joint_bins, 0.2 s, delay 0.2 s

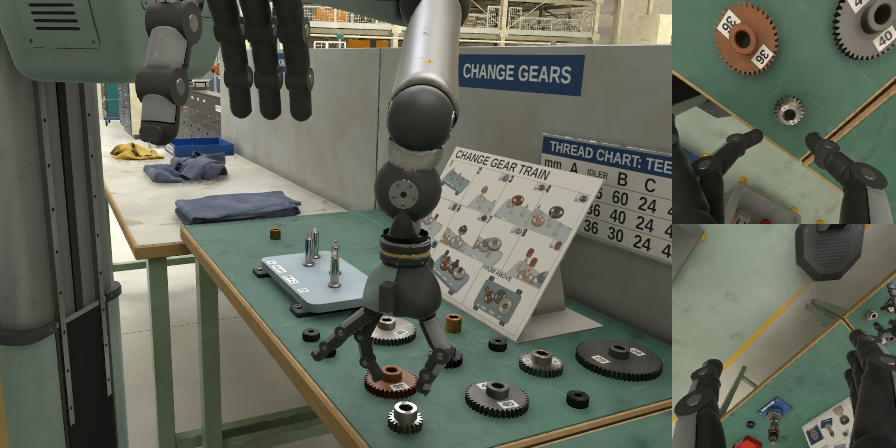R joints -5 122 11 129 -72 27 49, 375 -397 422, 0 0 -100, 0 100 0, 126, tips 0 -75 145, 23 74 147, 0 74 147, -23 74 147. L joints 80 -1 -119 85 -60 -8 -16, 428 -41 74, 0 0 -100, 97 -23 0, 44, tips 0 32 145, 23 -103 129, 0 -30 147, -23 -103 129. Torso joints 938. Base. Camera 553 -763 450, -27 93 -25, 96 28 2

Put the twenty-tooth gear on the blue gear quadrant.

128 128 128 128 128 128 128 255 128 128 128 128 128 128 128 128 128 128 128 128 123 128 124 120 133 127 121 88 128 128 128 128 128 128 128 128 128 128 128 128 128 128 128 128
